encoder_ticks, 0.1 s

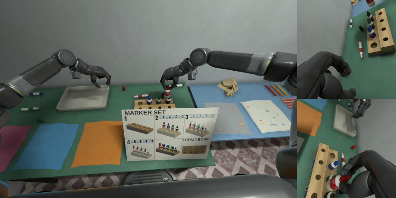R joints 95 46 -108 92 113 -43 -33, 498 -146 220, -1 0 -100, 38 93 -1, 10, tips 15 35 124, 24 60 125, 6 62 125, -10 42 56, -22 42 51. L joints 74 45 -76 73 103 -59 -43, 562 223 204, 0 0 -100, -46 89 0, 34, tips 15 -22 124, 24 -71 125, 6 -71 125, -10 -40 66, -22 -40 59. Torso joints 394. Base. Head -4 52. Camera 68 -5 679, 61 -4 -79, -7 -100 0
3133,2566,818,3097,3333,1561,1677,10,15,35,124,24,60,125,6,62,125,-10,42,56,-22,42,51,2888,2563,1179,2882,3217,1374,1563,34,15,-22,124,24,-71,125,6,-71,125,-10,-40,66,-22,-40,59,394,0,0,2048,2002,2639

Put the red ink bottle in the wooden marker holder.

3173,2499,763,3104,3274,1629,1834,0,16,50,119,23,51,122,5,54,122,-11,42,56,-21,41,51,2891,2564,1179,2884,3217,1372,1565,35,15,-22,124,24,-71,125,6,-72,125,-10,-40,65,-22,-40,59,391,0,0,2048,2002,2639
